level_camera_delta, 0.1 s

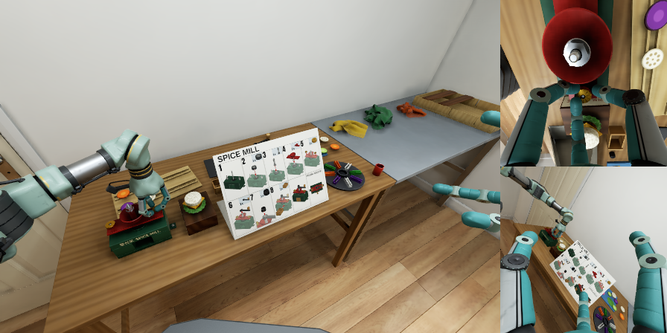R 314 205 228, -86 7 50, 50 -10 86, 142, tips 0 -82 147, 71 41 147, -71 41 147. L -310 548 454, -2 100 -2, -79 0 61, 21, tips 0 23 145, 20 -4 145, 2 -12 136. Base. Camera 667, 0 63 77, 100 0 0

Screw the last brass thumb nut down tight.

R500500500 L500500499500462500511t500502500i505492501m481498509 B500500500
